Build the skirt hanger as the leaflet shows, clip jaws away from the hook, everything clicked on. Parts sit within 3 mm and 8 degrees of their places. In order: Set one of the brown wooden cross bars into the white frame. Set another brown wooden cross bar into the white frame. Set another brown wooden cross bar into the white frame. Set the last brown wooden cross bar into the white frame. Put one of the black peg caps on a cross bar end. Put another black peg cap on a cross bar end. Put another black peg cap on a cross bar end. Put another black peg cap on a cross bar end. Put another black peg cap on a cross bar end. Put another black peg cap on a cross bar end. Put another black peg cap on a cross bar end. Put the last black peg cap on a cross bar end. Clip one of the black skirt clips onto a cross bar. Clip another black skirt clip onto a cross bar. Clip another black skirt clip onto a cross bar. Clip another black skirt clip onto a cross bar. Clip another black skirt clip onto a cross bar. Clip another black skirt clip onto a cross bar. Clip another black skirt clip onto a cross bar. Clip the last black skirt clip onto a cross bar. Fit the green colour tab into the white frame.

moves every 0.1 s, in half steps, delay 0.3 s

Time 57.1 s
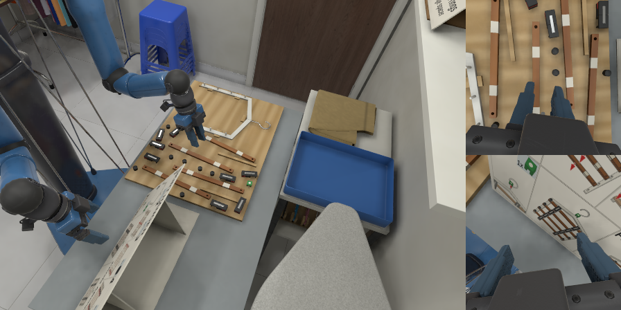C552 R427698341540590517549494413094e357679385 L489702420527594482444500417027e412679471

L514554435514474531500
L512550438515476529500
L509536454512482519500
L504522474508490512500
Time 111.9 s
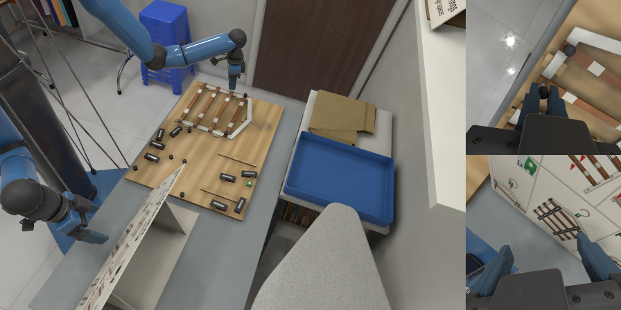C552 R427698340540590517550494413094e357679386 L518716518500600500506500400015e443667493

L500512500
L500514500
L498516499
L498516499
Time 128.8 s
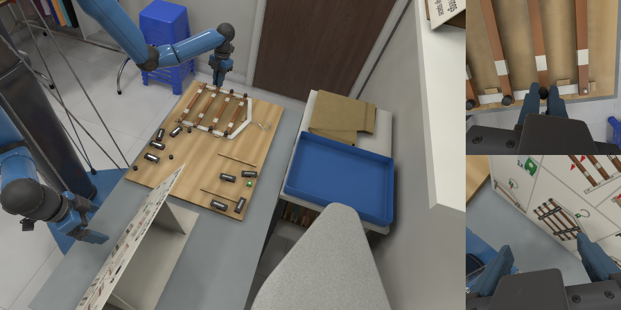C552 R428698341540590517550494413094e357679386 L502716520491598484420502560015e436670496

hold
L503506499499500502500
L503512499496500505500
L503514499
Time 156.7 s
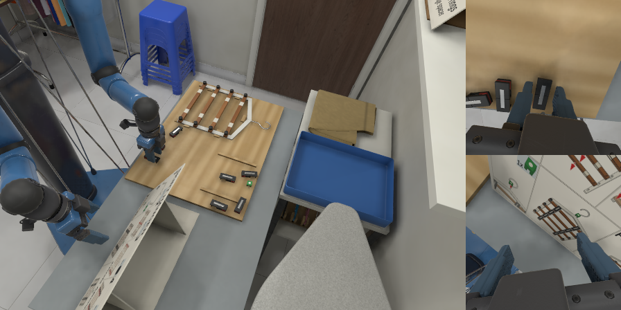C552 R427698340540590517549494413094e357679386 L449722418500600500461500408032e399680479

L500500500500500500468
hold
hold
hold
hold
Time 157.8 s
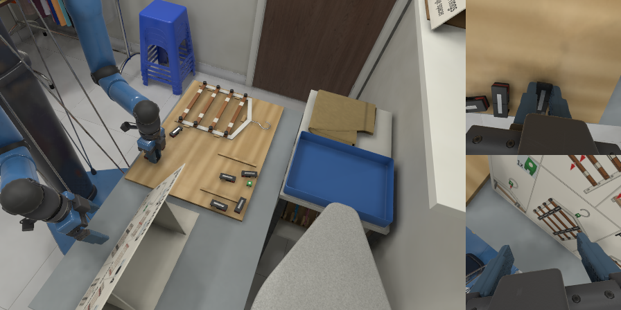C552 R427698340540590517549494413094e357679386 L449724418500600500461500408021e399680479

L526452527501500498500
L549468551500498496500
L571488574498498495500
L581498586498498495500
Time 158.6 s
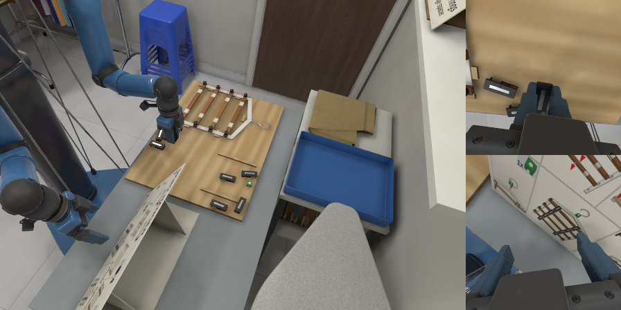C552 R427698341540590517549494413094e357679386 L469713439504600497462499407021e400680478

L589500593498498493500
L589500593498498493500
L589500593500496494500
L590498591500496494500
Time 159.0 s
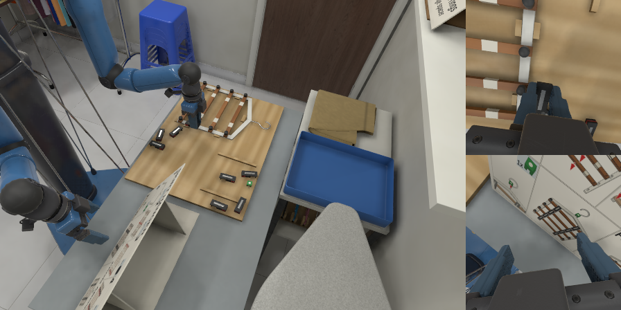C552 R427698340540590517549494413094e357679386 L486714457508600496463499407021e406680477

L590498591499498491500
L590500591499498491500
L588500591498498493500
L580504583500498494500
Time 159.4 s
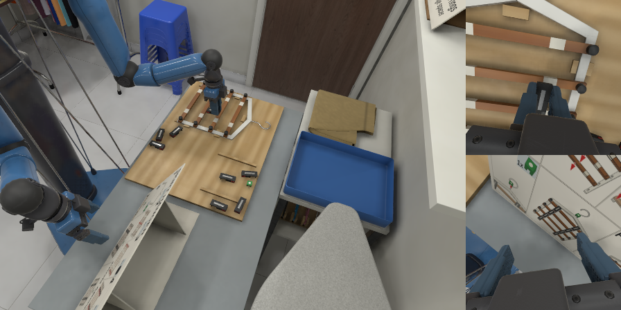C552 R427698340540590517549494413094e357679386 L505713477512599495465499406021e419678479

L566508570500498494500
L542516541
L519522518
L505516504
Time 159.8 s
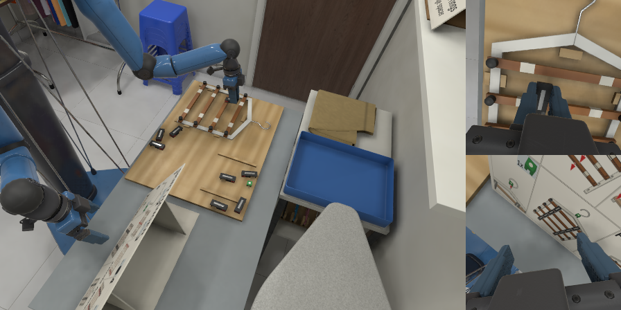C552 R428698341540590517550494413094e357679386 L524715498517598493466500406021e437671486

hold
L501500498
hold
hold
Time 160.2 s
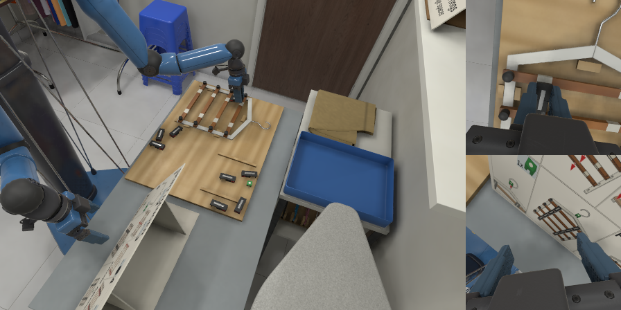C552 R428698340540590517550494413094e357679386 L527718500518598494467500406021e438670488

L503504499
L505508498500498500500
L508508496
L510508497
L510506497
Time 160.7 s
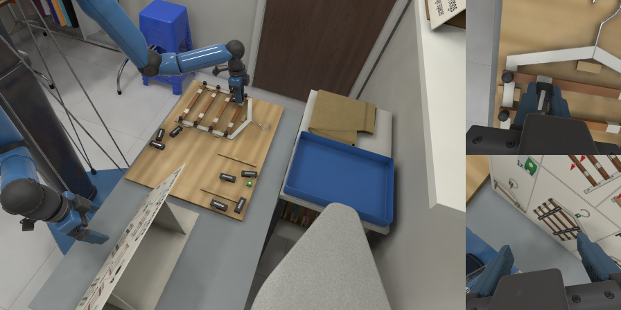C552 R428698341540590517550494413094e357679386 L527718500518598494467500406021e439670487

L508506496499500502500
L505508498504500512500
L502506501507500522500
L497508501508500524500
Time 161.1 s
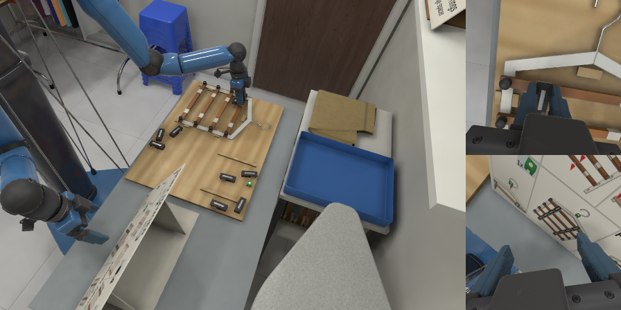C552 R428698340540590517549494413094e357679386 L529720499518598494467500405021e440670487

L496512500507500520500
L496514500505500510500
L496522500
L496524500
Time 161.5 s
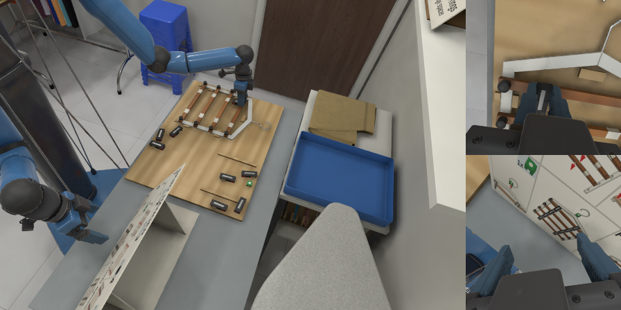C552 R428698340540590517549494413094e357679386 L529722499503600499467500405021e449664487

hold
hold
L496512500
L496502500499500502511
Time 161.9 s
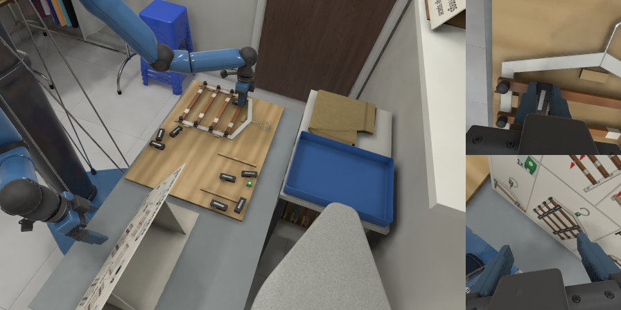C552 R427698340541590517549494413094e357679386 L529722499501600500467500405021e450664487

hold
L496500500
hold
hold
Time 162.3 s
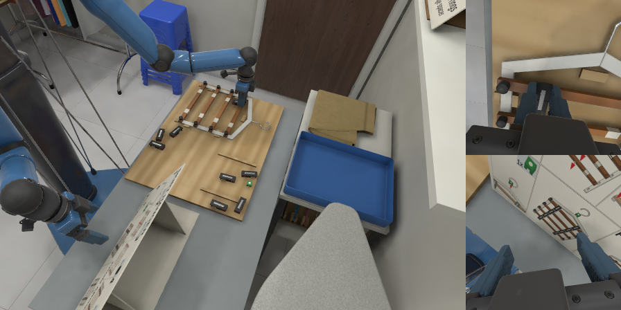C552 R427699340540590517549494413094e357679386 L529722499501600500467500405021e450664487

hold
hold
hold
R495496485498506499500 L501484498
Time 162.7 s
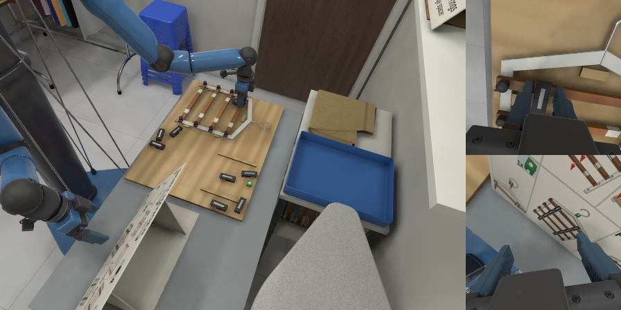C552 R427698340540590517550494413094e357679385 L529722499500600500467500405032e450664487

R491490467496512499500 L501470492
R488486446495516496500 L504464467500496500500
R487484433495520496500 L506466438500494500500
R482482429495522496500 L511476408501492498500
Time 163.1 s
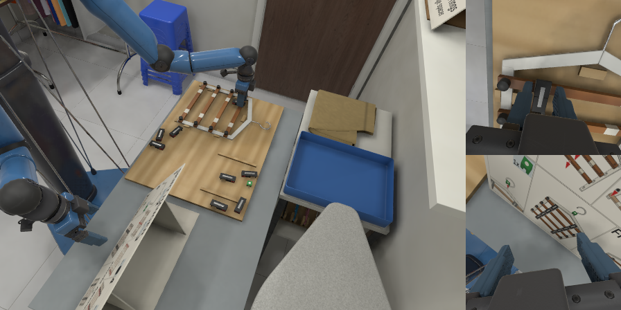C552 R427698338541590515547493412094e357679386 L529720499500600500467500405032e450664487

R475482429494524498500 L512486387501488498500
R470482431494524498500 L513490379498488499500
R466482438494522498500 L512492376498488499500
R462482443494522498500 L512492376499488497500
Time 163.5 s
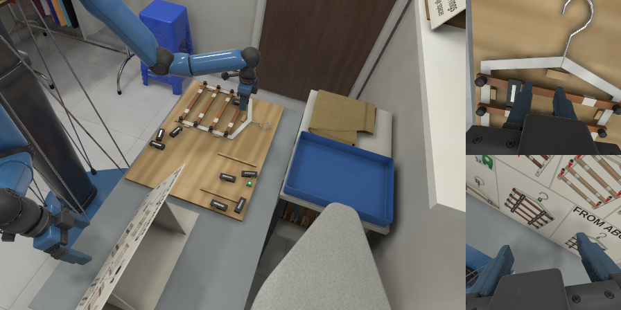C552 R423694324545589505533489406094e361680382 L531714483501600500473501404032e450664482

R460482447494522498500 L514490377499488497500
R464486459496520499500 L514490377499488497500
R471490474496514499500 L514490377499488497500
R485494488 L514490377499488497500
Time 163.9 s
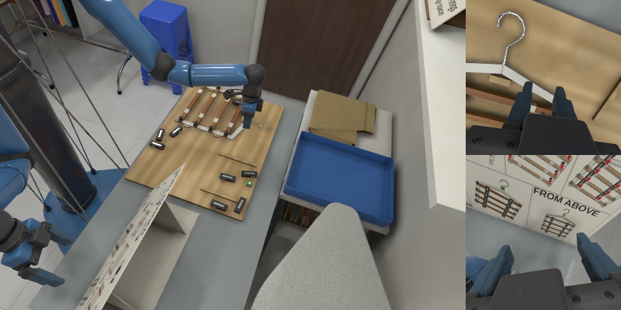C552 R416690310547588494516485402094e363680378 L534712456502600500482501402032e453661471

L513490381499488497500
R500500500 L512490387499490497500
L511490397499490497500
L507492424498492499500
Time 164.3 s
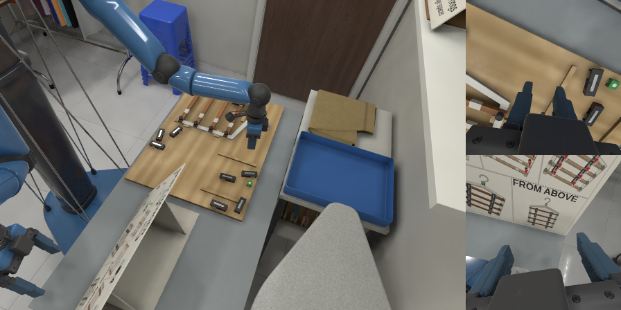C552 R411688305547587488507482402094e364680377 L537710428504600500491501400032e459654458

L504494455498496499500
L503498482
L501498496498500499500
hold
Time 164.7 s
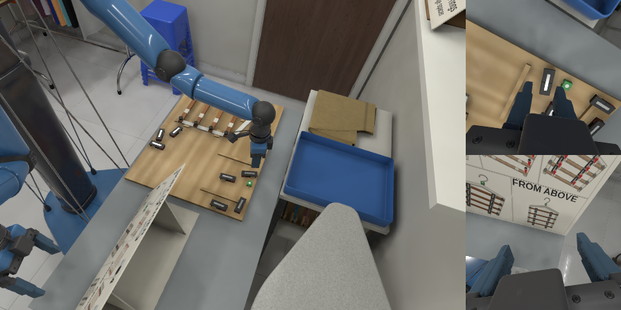C552 R411688305547587488507482402094e364680377 L539709409505600501498501400032e465642446

hold
L500502500
R500510500e500512500 L500510500e500512500
R500526500e500528500 L500526500e500530500
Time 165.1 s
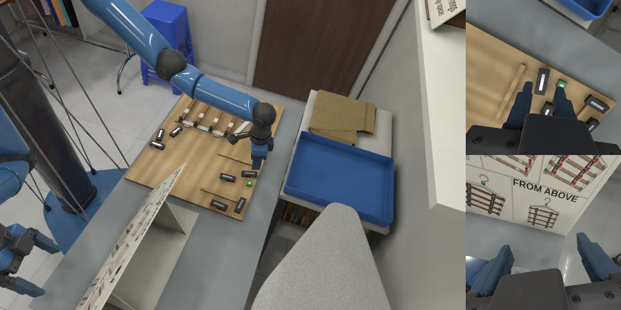C552 R411688305547587488507482402094e364680377 L539708407505600500498500400032e466640444

R500536500e501540498 L500538500e498542499
R500536500e501538498 L500536500e500540500
R500526500e500528500 L500526500e500530500
hold
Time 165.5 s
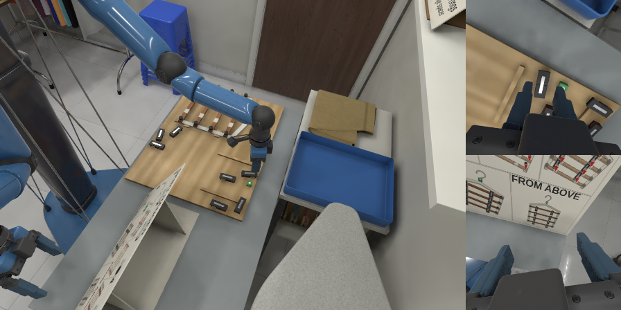C552 R411692305547587488507482402094e364683377 L539713407505600500498500400032e466643444

hold
hold
R499502502
R500502500
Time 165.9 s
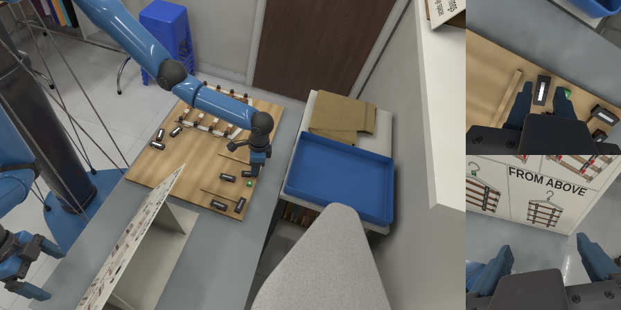C552 R411697305547587488507482402094e364689377 L539717407505600500498500400032e466649444

L500504500
L500514500
L498526499
L498530499
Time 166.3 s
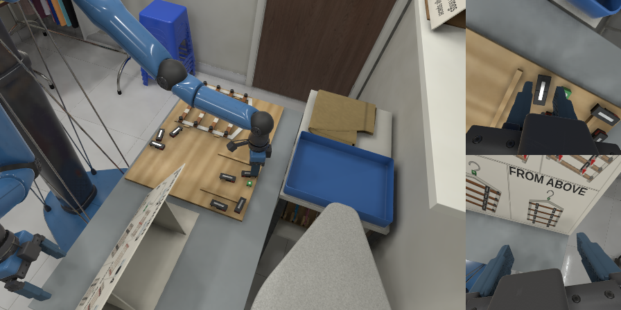C552 R411697305547587488507482402094e364689377 L539717407505600500498500400032e466649444

L498528499
L500514500
hold
L500498500501500498468
